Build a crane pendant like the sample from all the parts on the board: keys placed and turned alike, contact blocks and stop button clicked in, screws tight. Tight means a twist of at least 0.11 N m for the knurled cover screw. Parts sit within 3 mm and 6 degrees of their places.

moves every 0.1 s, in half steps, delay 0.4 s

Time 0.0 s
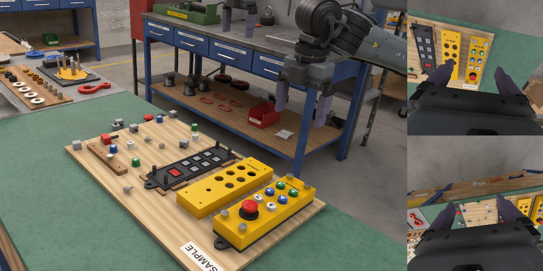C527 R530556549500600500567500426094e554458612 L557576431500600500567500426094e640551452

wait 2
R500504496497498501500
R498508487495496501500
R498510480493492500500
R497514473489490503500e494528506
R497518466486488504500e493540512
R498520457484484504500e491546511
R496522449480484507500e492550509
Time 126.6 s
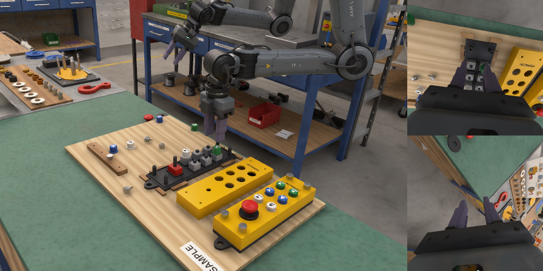C527 R470594589448585490419447473038e580558631 L512616481500600499564499423037e601556485

L468510597503510499500
L472528586502508501500
L481538561502506501500
L490538529
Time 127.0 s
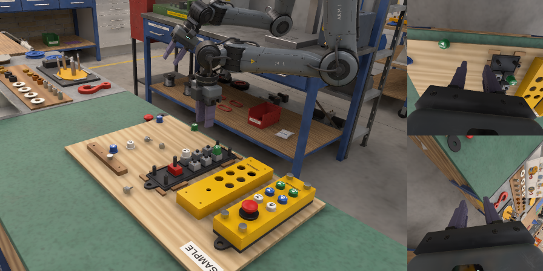C527 R470594589448585490420447473038e580558631 L505616503500600499557499418037e590559478

L497528510
hold
L500502500
hold
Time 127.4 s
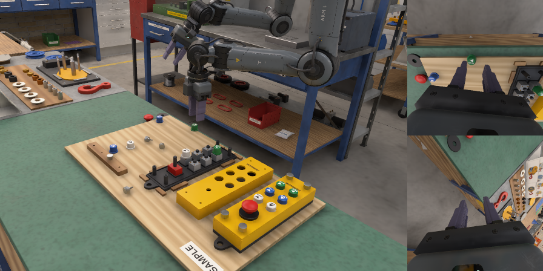C527 R470593590448585491420447473038e580558631 L499622521500600500551500414037e579560484

L500500500
hold
hold
hold
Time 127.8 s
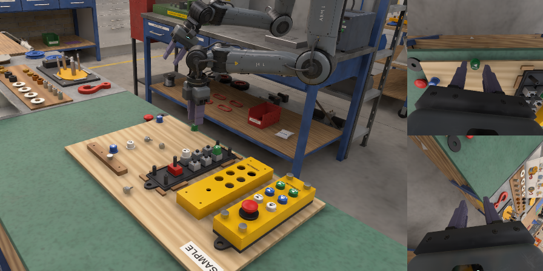C527 R470593589448585490420447473038e580558631 L498625522500600500551500414037e579561486

L498514499
L499528497498502499500
L499528497
L498522499500500500463
L500512500
L502504501
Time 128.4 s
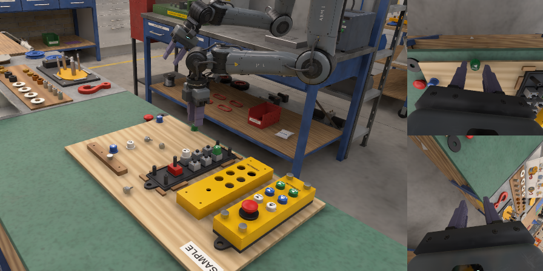C527 R470594589448585490420447473038e580558631 L498627522500600500551500414037e579561487

hold
hold
hold
L500496500
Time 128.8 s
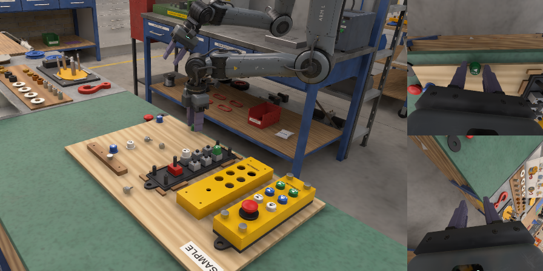C527 R470593590448585490420447473038e580558631 L498631522500600500550500414037e579561489

L500472500
L499452497500506500500
L504464486496532500500
L511484474490560497500
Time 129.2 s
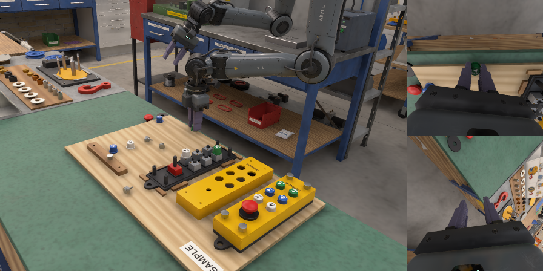C527 R470593589448585490420447473038e580558631 L498631522500600500550500414020e579561489

L518492466490574494500
L517494464492578490500
L516494465490578489500
L516492465490578489500
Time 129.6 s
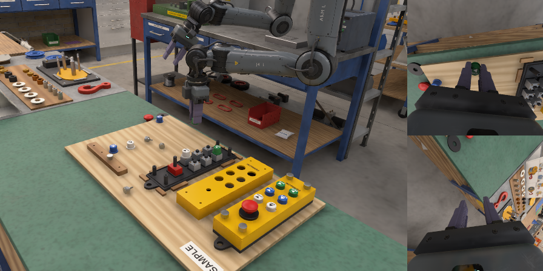C527 R470593589448585490420447473038e580558631 L499624520500600497535497406020e579560484

L516492465492578486500
L516494465491578483500
L516494465491578483500
L515492463492578482500
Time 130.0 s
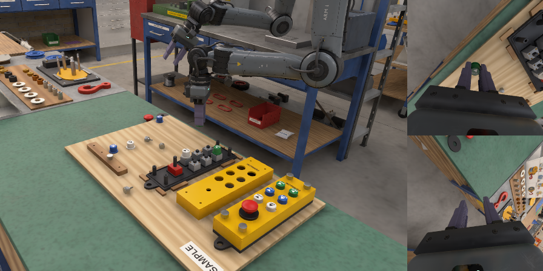C527 R470593590448585490420447473038e580558631 L503622512502599488475489404020e580560476

L516492465492576479500
L516492465493576477500
L516492465494576475500
L517492464495576474500
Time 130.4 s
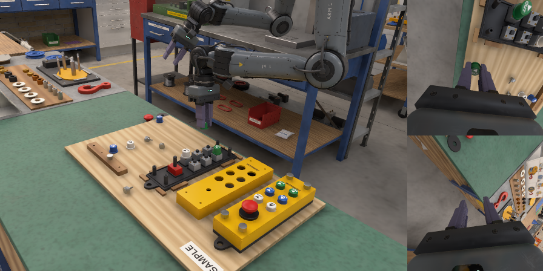C527 R470594589448585490420447473038e580558631 L507621503505598479418492443020e582559470

L512492460500574477500
L506492459508572479500
L500490453523570485500
L491486448536566494500
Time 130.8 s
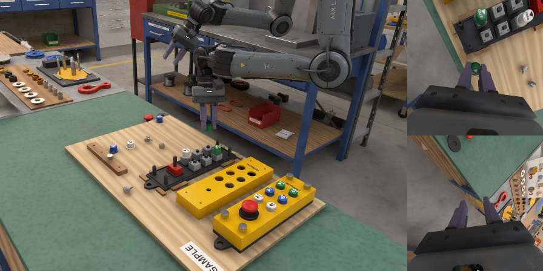C527 R470594589448585490420447473038e580558631 L510619496508595471400505492020e583558469

L489490447538560499500
L489494452533552503500
L492510470521534503500
L497528489508516502500
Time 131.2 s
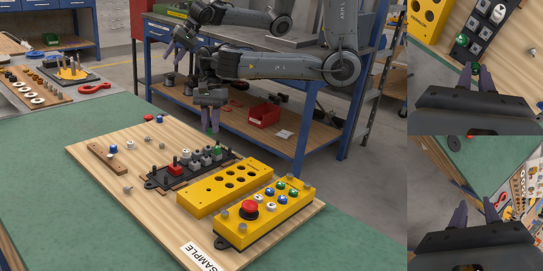C527 R470593589448585490420447473038e580558630 L510617486505598479413515547020e590558474

L499524495
L501512498
hold
hold
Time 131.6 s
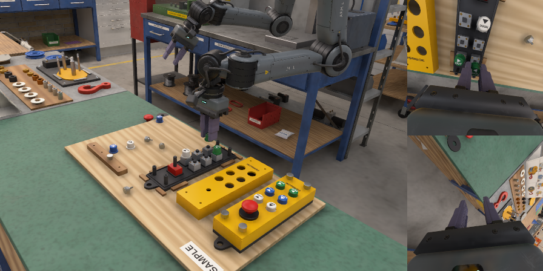C527 R470593590448585490420447473038e580558631 L509618478500600499433501574020e592558499

hold
hold
hold
hold
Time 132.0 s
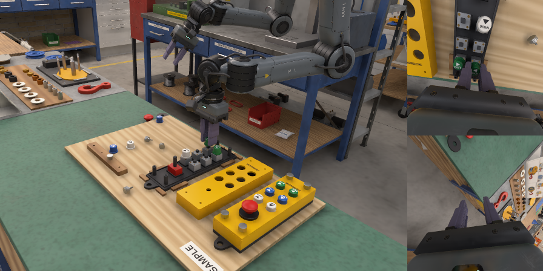C527 R470593590448585490420447473038e580558631 L509620478500600499433500575020e593558495

hold
L498500499503498499500
L497502498
L497504501
L500506500
L500508500
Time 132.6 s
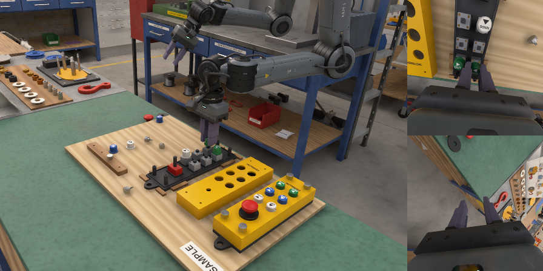C527 R470594589448585490420447473038e580558631 L509620478500600499433500574020e593558495

L500510500
L500510500
L500512500
hold
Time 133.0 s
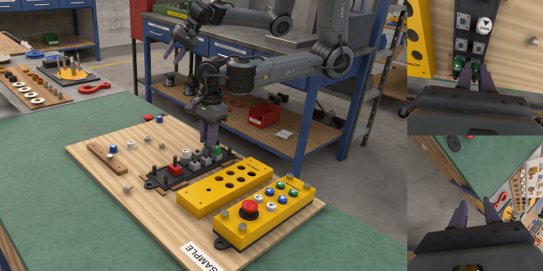C527 R470594589448585490420447473038e580558631 L508622478500600500433500574020e592559495

hold
hold
L500502500500500500510
L500502500500500500508
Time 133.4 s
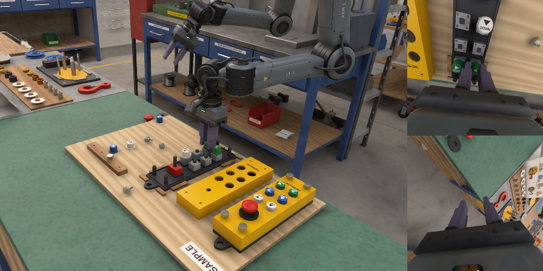C527 R470594589448585490420447473038e580558631 L508623478500600500433500574020e592559494

hold
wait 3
L500488500500500500509
L500468500
L480464502500484500500
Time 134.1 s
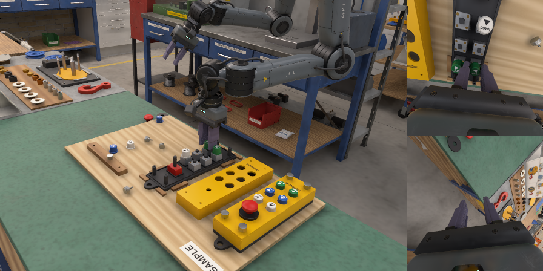C527 R470594589448585490420447473038e580558631 L508623478500600500433500574028e592559494

L448476509500458500500
L423486513500438500500
L413494514501428498500
L410498514501424498500
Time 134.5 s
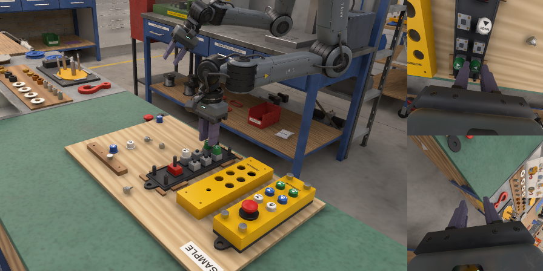C527 R470593589448585490420447473038e580558631 L508619478500600500431500573028e591558497

L407500515500424500500
L407500515497424501500
L409500516498422499500
L410500514500422500500
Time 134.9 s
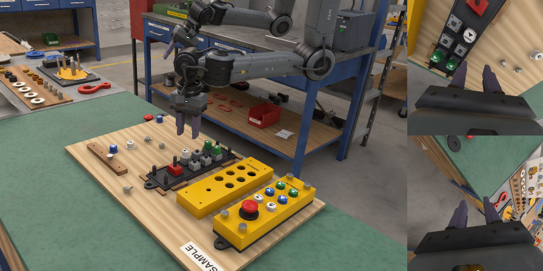C527 R470593589448585490420447473038e580558631 L491616480501600501405500532037e579560496

L409498516499424502500
L415508515499428502500
L423526513500436500500
L441538509500452500500
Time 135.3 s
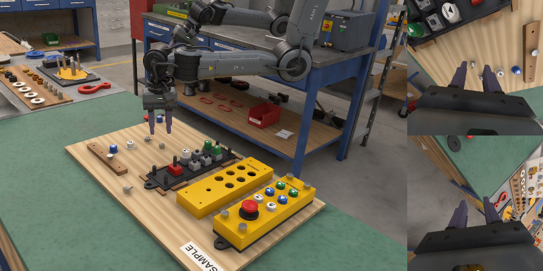C527 R470593589447585490420447473038e580558631 L470617484501600501404501473037e562560489

L468538507499476502500
L491530504501492503500
hold
L500502500
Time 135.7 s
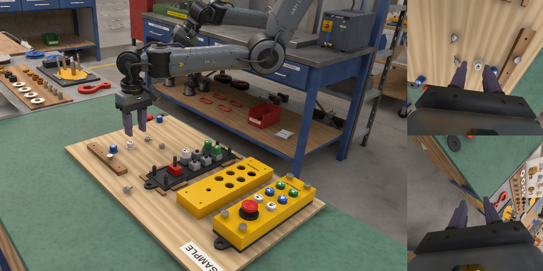C527 R470593590447585491420447473038e580558631 L452620487501600501431501428037e544555488

hold
hold
hold
hold
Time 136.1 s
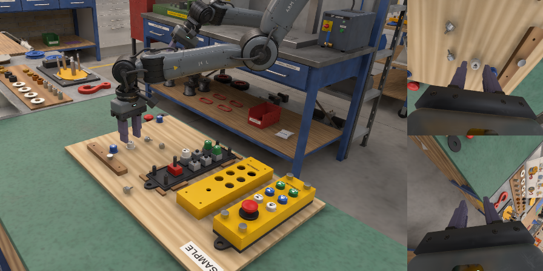C527 R470594589448585490420447473038e580558631 L450625487500600501436501423037e539553488

hold
L500514500498500499500
L499528502
L498528499
L500522500500500500463
L500512500
hold
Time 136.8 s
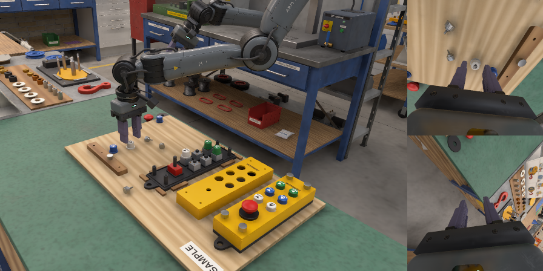C527 R470594589448585490420447473038e580558631 L450627487500600500436500423037e538553488

L500500500
hold
hold
hold
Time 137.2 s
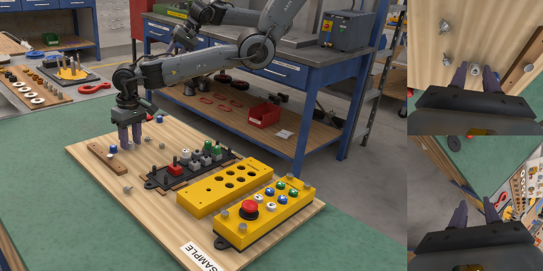C527 R470593589448585490420447473038e580558631 L450631487500600500436500423037e537552488

hold
hold
Le498500508
hold
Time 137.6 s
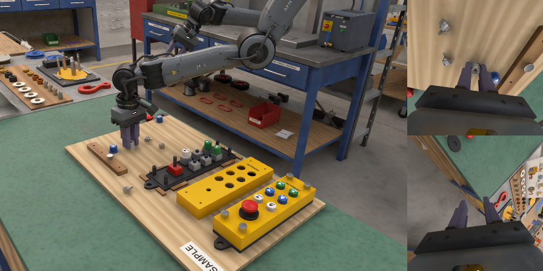C527 R470593589448585490420447473038e580558631 L450631487500600500436500423020e537552488

Le498498511
L501478498
L501452498498502499500
L512430488490506497500
L529416478482510492500
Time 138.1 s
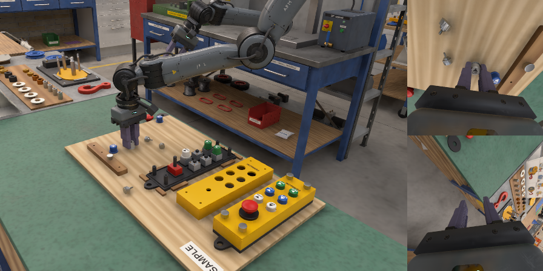C527 R470593590448585490420447473038e580558631 L450631487500600500436500423020e537552489

L560434466468518483500
L586462453454528475500
L604482445448534467500
L610490444451536462500
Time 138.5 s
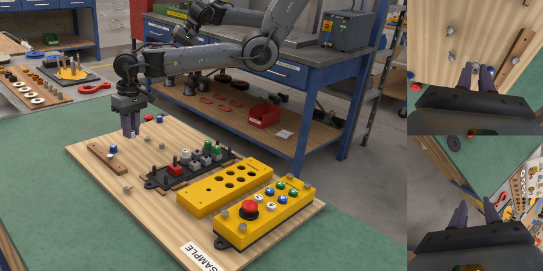C527 R470593590448585490420447473038e580558631 L451619486501600495433497425020e540553488

L592496450472542465500
L569500457500550468500
L551504465523558472500
L538504471538564478500
